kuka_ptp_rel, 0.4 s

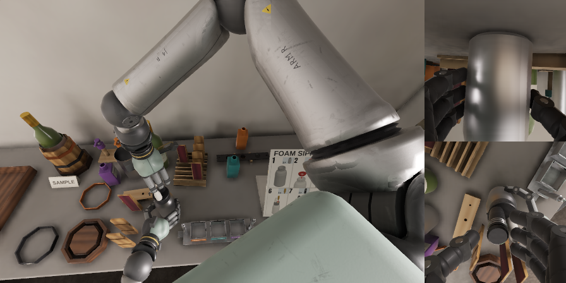R joints 116 7 -127 107 -51 16 2, 468 -26 244, 0 0 -100, -100 -9 0, 37, tips 0 -28 145, 23 26 147, 0 26 147, -23 26 146. L joints 0 31 -61 104 19 -16 -71, 448 -17 66, 73 -56 -40, 61 79 1, 67, tips 0 45 145, 23 -39 146, 0 -39 146, -23 -37 146. Torso joints 843. Base. Head -30 50. Camera 121 -38 785, 55 -32 -77, -50 -87 0

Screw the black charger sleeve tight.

R: PTP_REL {A1 1.21, A2 -1.12, A3 -1.34, A4 0.33, A5 1.75, A6 0.47, A7 -45.75}
R: GRIP(36.6)
L: PTP_REL {A1 0.01, A2 0.03, A3 0.01, A4 0.10, A5 -0.02, A6 -0.09, A7 0.00}
L: GRIP(51.9)
